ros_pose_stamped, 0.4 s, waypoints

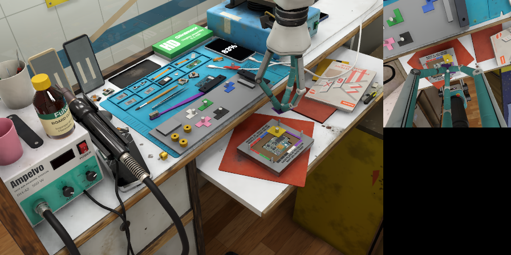R 590 -81 821, 0 0 -100, -74 -67 0, 4, tips 0 -7 199, 9 5 199, -6 4 199. Base. Camera 235 498 1339, 57 -49 -65, -70 -71 -8
pose: {position: {x: 0.5898, y: -0.0813, z: 0.8207}, orientation: {x: 0.915, y: -0.404, z: 0.000, w: 0.000}}
gripper: {position: 0.0039}
thumb: {thumb_x: 0.0000, thumb_y: -0.0073, thumb_z: 0.1988}
index: {index_x: 0.0092, index_y: 0.0053, index_z: 0.1993}
middle: {middle_x: -0.0060, middle_y: 0.0039, middle_z: 0.1990}
base: {forward: 0.0000, left: 0.0000, turn_left: 0.000}

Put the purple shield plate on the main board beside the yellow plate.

pose: {position: {x: 0.5685, y: -0.0851, z: 0.7938}, orientation: {x: 0.994, y: 0.112, z: 0.000, w: -0.001}}
gripper: {position: 0.0000}
thumb: {thumb_x: 0.0000, thumb_y: 0.0012, thumb_z: 0.1956}
index: {index_x: -0.0038, index_y: -0.0017, index_z: 0.1937}
middle: {middle_x: 0.0049, middle_y: -0.0014, middle_z: 0.1942}
base: {forward: 0.0001, left: 0.0001, turn_left: 0.000}
